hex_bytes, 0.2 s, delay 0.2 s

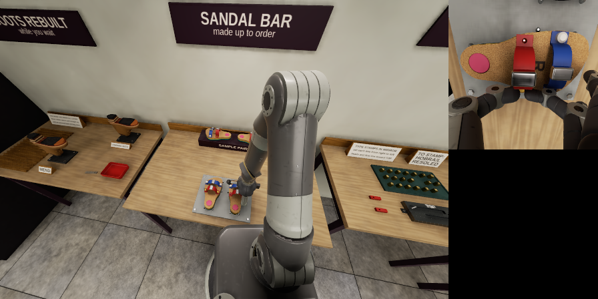R 114 824 359, 0 100 1, 18 0 98, 6, tips 0 -17 159, 30 105 171, 0 12 161, -30 105 171. Base. Camera 1702, 0 76 65, 100 0 0

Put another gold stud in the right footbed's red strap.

800800800800800800E8A8007EC7FF8008337E180082C7FF8008297E4800800800
